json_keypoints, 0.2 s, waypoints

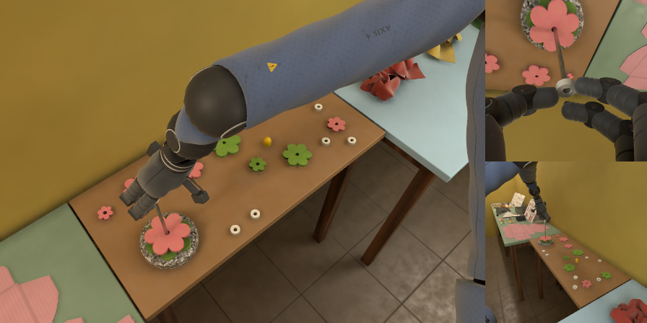R 614 -561 217, 44 -7 -90, 50 85 18, 9, tips 0 -20 160, 15 18 162, -15 6 158. Base. Camera 378 -192 893, 8 -57 -82, -99 -13 0
{"arm": {"points": [561.7, -552.4, 324.5, 607.2, -573.3, 214.5, 621.6, -548.8, 219.6], "thumb": [0.0, -19.5, 160.2], "index": [15.2, 17.8, 161.8], "middle": [-15.2, 5.7, 158.4]}, "base": [0.0, 0.0, 0.000]}

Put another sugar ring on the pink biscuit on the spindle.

{"arm": {"points": [561.1, -551.6, 316.9, 608.9, -568.8, 207.7, 618.9, -551.8, 211.2], "thumb": [0.0, -15.2, 157.9], "index": [15.2, 9.1, 157.4], "middle": [-15.2, 5.7, 158.0]}}
